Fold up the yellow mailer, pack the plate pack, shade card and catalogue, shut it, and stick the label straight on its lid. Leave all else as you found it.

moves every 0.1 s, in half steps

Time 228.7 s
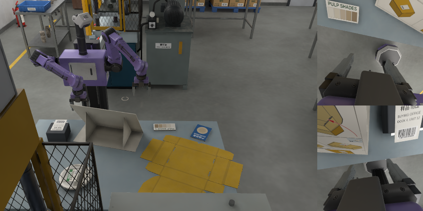C535 R382776637500600500400500499094e313701680 L484760661500600500400500498094e428674716

hold
R500496500 L500496500
R500486500e500486500 L500486500e500486500
R500472500e500472500 L500472500e500472500
R500458500e500458500 L500458500e500458500
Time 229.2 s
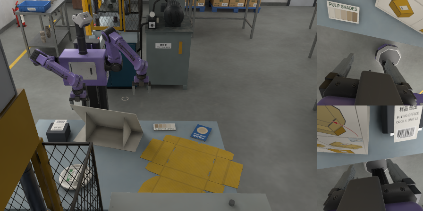C535 R382773637500600500400500499094e313699680 L484758661500600500400500498094e428672716

R498446501e498452501 L498446501e500452503
R500440500e500448503 L498440501e498450504
R500444500e500448503 L498444501e500450503
R500450500e500450500 L500450500e500452500
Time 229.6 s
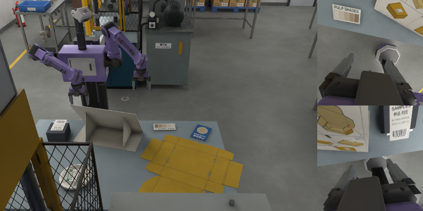C535 R382763637500600500400500499094e313690680 L484748661500600500400500498094e428663716

R500452500e500452500 L500452500e502452499
R500452500e500452500 L500452500e500452500
R500452500e500452500 L500452500e500452500
R498452501e500452500 L500452500e500452500
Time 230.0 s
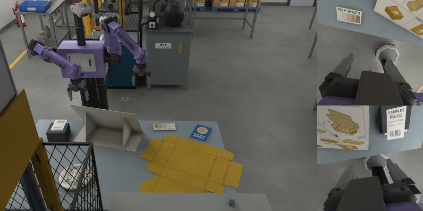C535 R382754637500600500400500499094e313681680 L484739661500600500400500498094e428654716

R498452501e500452500 L500452500e500452500
R500454500e500452500 L500454500e500452500
R500454500e500452500 L500454500e499452498
R500452500e500452500 L500452500e500452500
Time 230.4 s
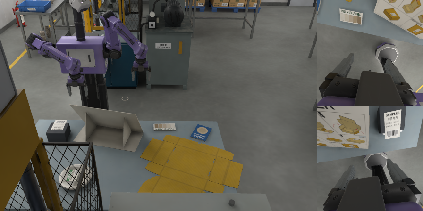C535 R382746637500600500400500499094e313672680 L484730661500600500400500498094e428645716

R500454500e499454498 L500454500e500452500
R500458500e500454497 L498458501e502452499
R500470500e500462497 L498470501e501458494
R500484500 L500484500e502474496
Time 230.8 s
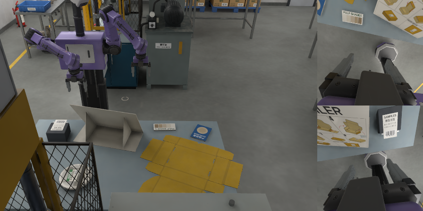C535 R382738637500600500400500499094e313663680 L484722661500600500400500499094e428636716

hold
hold
hold
hold
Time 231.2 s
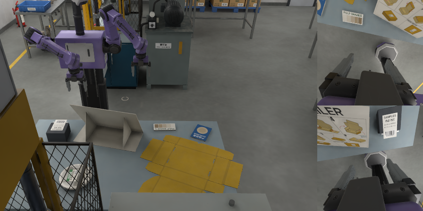C535 R382738637500600500400500499094e313663680 L484722661500600500400500499094e428635715

hold
E494502
E473507
E440516
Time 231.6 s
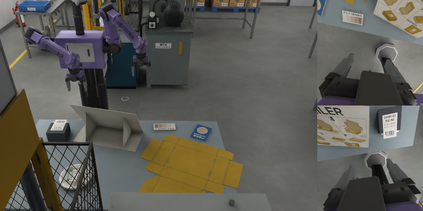C535 R382737637500600500400500499094e313662680 L484722661500600500400500498094e428635716

E406524
E380531
E368535
E371534
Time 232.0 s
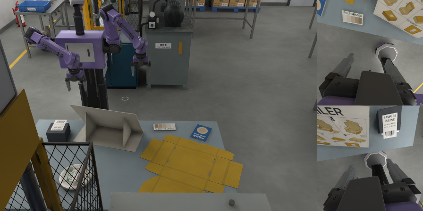C535 R382737637500600500400500499094e313662680 L484722661500600500400500498094e428635716

E391529
E424520
hold
hold
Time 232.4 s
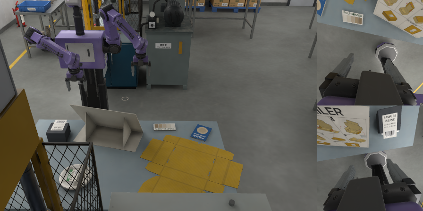C535 R382737637500600500400500499094e313662680 L484722661500600500400500498094e428635716

hold
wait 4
L498500500
L492504502504504502500
L480514504510510504500e506502496
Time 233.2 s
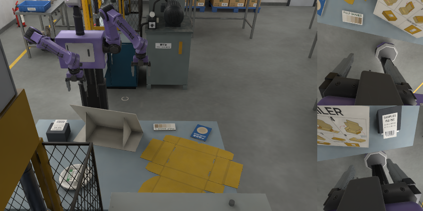C535 R382737637500600500400500499094e313662680 L483722661500600501400500499094e428635715

L464526505516516506500e512502494
L448536509524524508500e518502492
L434542513530532511500e522504490
L424544519536540511500e528506488
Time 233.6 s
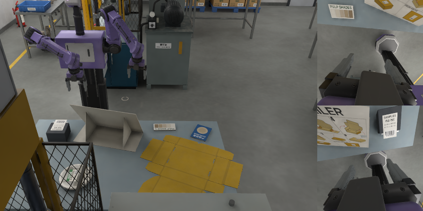C535 R382737637500600500400500499094e313662680 L475728663496599514401494513094e431636714

L416542521538546511500e534508487
L412538522540552509500e540508485
L412530522538558505500e544510485
L414522519534562501500e548512485
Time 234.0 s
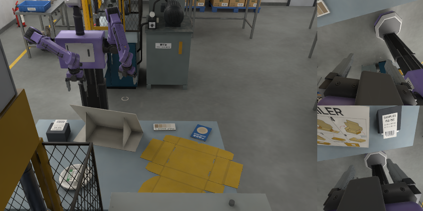C535 R382737637500600500400500499094e313662680 L459735667500592539410483540094e438637711

L418510511528566498500e550514485
L422498501518564494500e556518485
L424492489506556490500e566524483
L424496479490532488500e580534481
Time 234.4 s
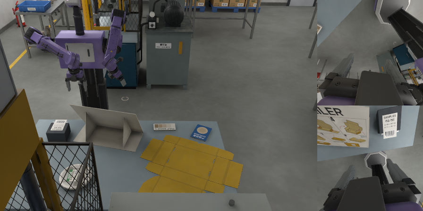C535 R382737637500600500400500499094e313662680 L444736667521586547432478570094e447640709

L428500473478502490500e592546480
L434502471468474493500e598556482
L444498471464456497500e596562488
L455490469462448501500e590562496
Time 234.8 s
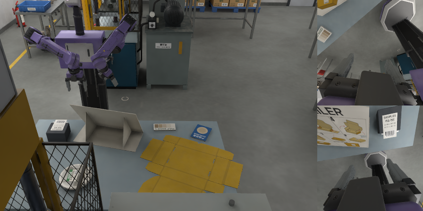C535 R382737637500600500400500499094e313662680 L432736662524591534426495567094e464650705

L467482467462444505500e584562501
L477474466462442507500e576560507
L485472466464442509500e568558511
L493470466468444509500e556554513
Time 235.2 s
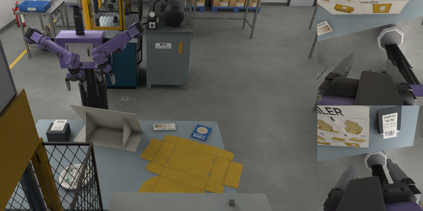C535 R382737637500600500400500499094e313662680 L427732656511598517407504536094e478660706

L501470468474448510500e548548515
L506472472478454510500e538540515
L508476478482462508500e532534513
L508482486488472506500e522524510
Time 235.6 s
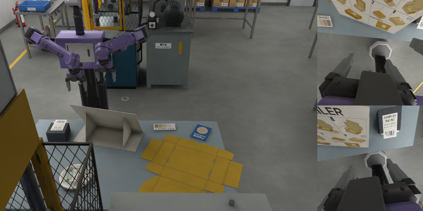C535 R382737637500600500400500499094e313662680 L428726650502600503400502506094e486668708

L504488492492482504500e514516506
L502494496
L500498498
hold
hold
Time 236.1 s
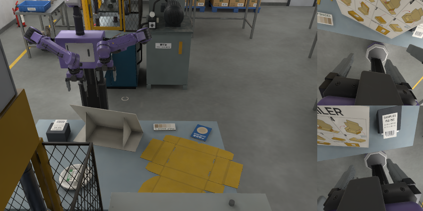C535 R382737637500600500400500499094e313662680 L429725649500600500400500498094e487670709

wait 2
R498498500498500500500
R498498496496502500500
R496494490492504500500e490500500
R494492486488506498500e482502498
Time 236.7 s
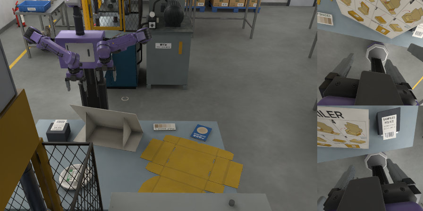C535 R382737636500600497400500500094e312662680 L429725649500600500400500499094e487670709

R492488480482508496500e476502498
R492484474478510494500e472500500
R495478470474512492500e470500499
R497470466468514489500e464500499
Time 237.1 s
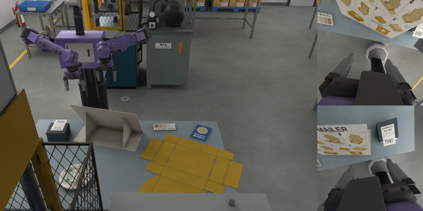C535 R381734631503598483400505506094e308662680 L429725649500600500400500499094e487670709

R499462462464516485500e458502501
R503450458460516479500e454504501
R505438456456516473500e448504505
R509424458455518465500e444504507
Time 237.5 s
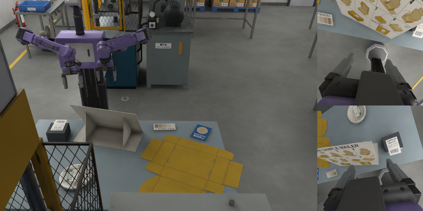C535 R381724623513589457403521514094e299663680 L429725649500600500400500499094e487670709

R509414462455520459500e444504509
R509410470461522453500
R504416476469524447500
R500428484479528444500e452498517
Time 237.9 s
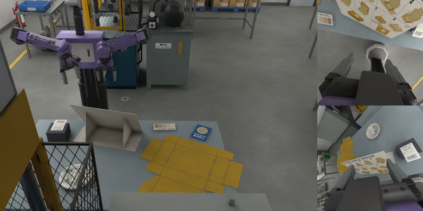C535 R383708618529570435417552518094e289663682 L429725649500600500400500499094e487670709

R496442488489530440500e456496519
R492454494499530438500e460494521
R490464498507530434500e460494521
R488470502513528432500e462494523
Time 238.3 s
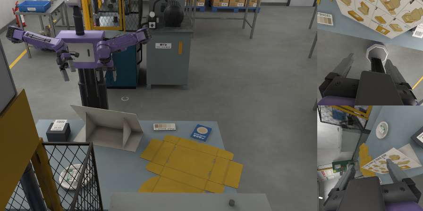C535 R381700616541556428448579532094e281662686 L429725649500600500400500499094e487670709

R490472506517526430500e464494525
R490474510523524428500e464496525
R492474516527522428500e464498525
R492476520531520427500e462498527
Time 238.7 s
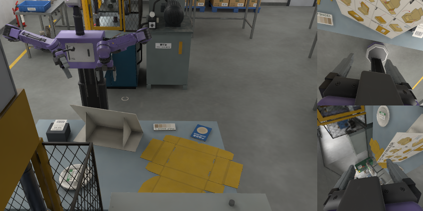C535 R380695619553545428493587549094e275662690 L429725649500600500400500499094e487670709

R492476526533516427500e461500529
R493474530537510427500e461502529
R501466536535502429500e461504529
R513452546525484434500e463506529
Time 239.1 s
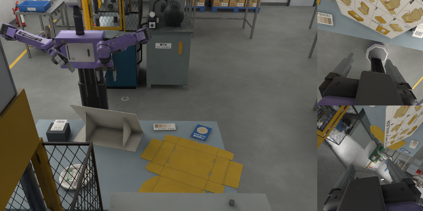C535 R379690624567532433532568565094e267662696 L429725649500600500400500499094e487670709

R527438558505460452500e468508525
R533438571482440474500e474510520
R531454581466430493500e480510514
R519480586458428509500e482512510
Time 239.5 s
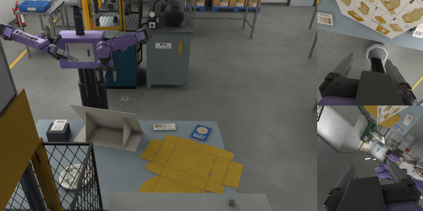C535 R385680637591514461518571568094e262663700 L429725649500600500400500499094e487670709

R504508590460430521500e484512508
R487536586461432531500e484512506
R469560579465436539500e486510506
R449578567469442547500e488510506
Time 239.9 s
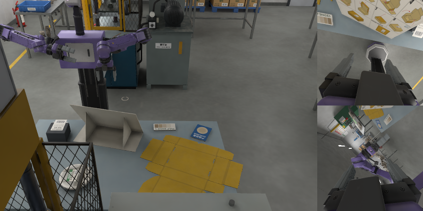C535 R382686653596528495477585548094e259665701 L429725649500600500400500499094e487670709

R433590553473448554500e488508508
R417596537475454558500e490508506
R406598520477460560500e490508506
R396596506479468562500e492506506
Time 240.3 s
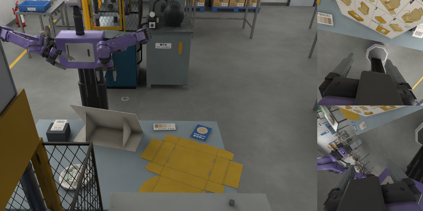C535 R366704660579560513438575524094e257667703 L429725649500600500400500499094e487670709

R388588494479474564500e492506506
R384578484481478562500e494504504
R382566478481482560500e494504504
R384556474483486558500e496504502
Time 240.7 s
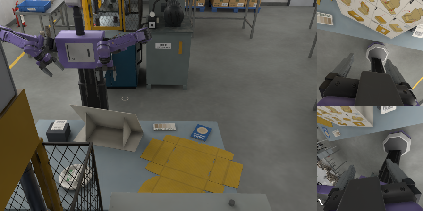C535 R345718657549586513413548506094e255669704 L429725649500600500400500499094e487670709

R388544470483490556500e496502504
R395534468485494550500e498502502
R405524468487496546500e496502502
R414516473487498540500e498502502
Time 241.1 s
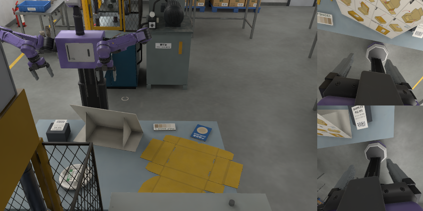C535 R326724652520598506402520500094e253670705 L429725649500600500400500499094e487670709

R426508475489498534500e498502502
R440504479492498528500e498502502
R454502483494498522500
R466502489496500516500
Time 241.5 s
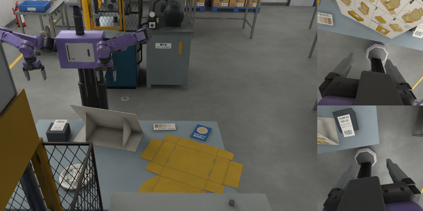C535 R315725648503600501400503498094e253670705 L429725649500600500400500499094e487670709

R480500494496500510500
hold
hold
R500500500
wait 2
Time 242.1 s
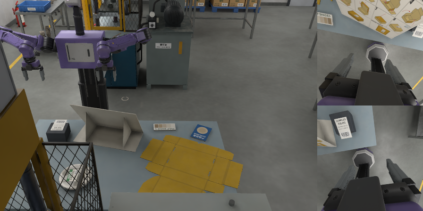C535 R314725647500600500400500498094e253670706 L429725649500600500400500499094e487670709

B500500502
B500500507
B500500516
B500500525
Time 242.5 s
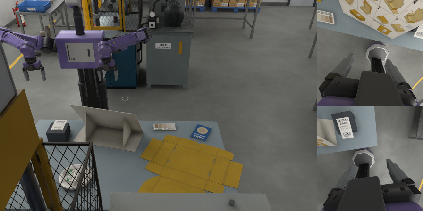C535 R317725646500600500400500495094e254670703 L432725651500600500400500496094e488670711

B500500534
R504500500 L504500502 B500500542
B500500549
B500500555
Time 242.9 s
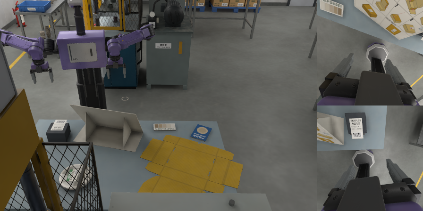C535 R332725640500600500402500483094e262670690 L445725660500600500402500483094e493670726

R502498500 B500500561
B500500567
L502500500 B500500572
B500500576
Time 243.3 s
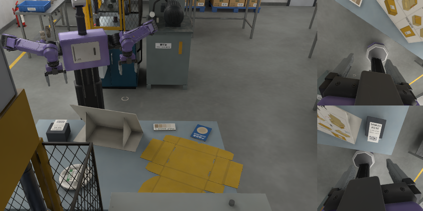C535 R357725635500600500407500463094e277669670 L464725678500600500407500463094e497670751

R502500501 L501500503500498500500 B500500579
B500500582
B500500584
B500500584
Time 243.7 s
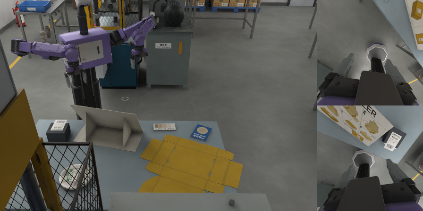C535 R388725635500600500419500441094e301669651 L481725703500600500419500441094e495670782

B500500584
B500500583
B500500582
B500500579
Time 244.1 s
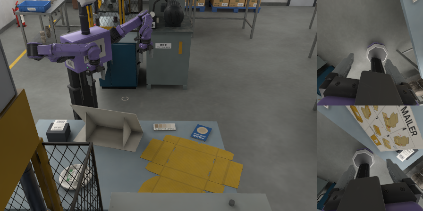C535 R417725644500600500436500423094e330669637 L491725732500600500436500423094e485670812

B500500575
L500500500 B500500570
B500500565
B500500559
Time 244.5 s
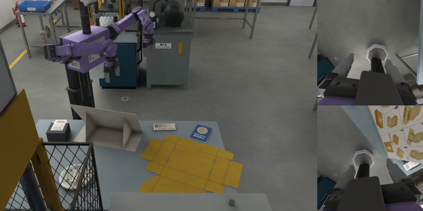C535 R440725656500600500453500412094e356669632 L494725757500600500453500412094e471670836

B500500552
R497500499 B500500545
B500500538
L498498496 B500500530
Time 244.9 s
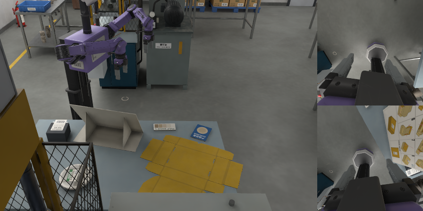C535 R452725666500600500464500407094e374669631 L493725773500600500465500406094e460670849

B500500522
R499500498 L499500496500502500500 B500500513
R499500496 L501500497
B504500500
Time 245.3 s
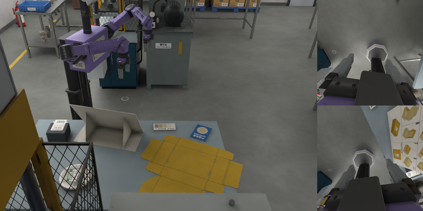C535 R455725668500600500467500405094e379669631 L492725777500600500467500405094e456670853

B511500499
B520500500
B527500500
L508504497 B535500500
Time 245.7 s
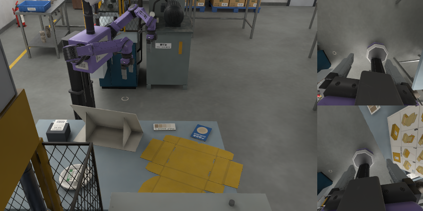C535 R463725665501600500467500405094e386670629 L501725774500600500467500406094e463670850

R504502499 B541500500
B547500500
B553500501
B558500501
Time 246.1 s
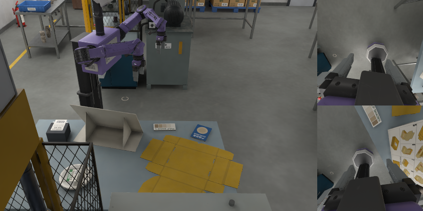C535 R483725659501600500468500405094e405670622 L520725767500600500467500405094e481670844

B563500501
B566500500
B569500500
B571500501
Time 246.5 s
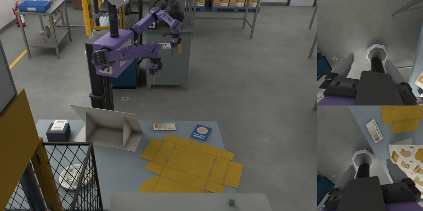C535 R510725649500600500468500405094e431670613 L548725758500600500467500405094e508670835

B573500501
B573500501
B572500500
B571500501
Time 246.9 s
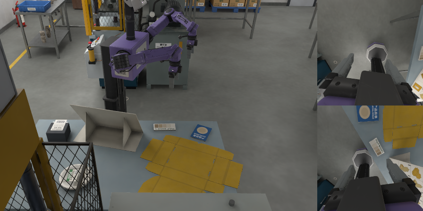C535 R540725639500600500468500405094e461670603 L577725748500600500468500405094e537670825

B569500501
B566500501
B562500500
B558500500
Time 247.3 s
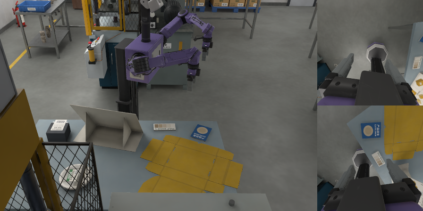C535 R567725631500600500468500405094e488670594 L604725739500600500468500405094e564670816

B553500500
B547500500
B540500500
B533500501
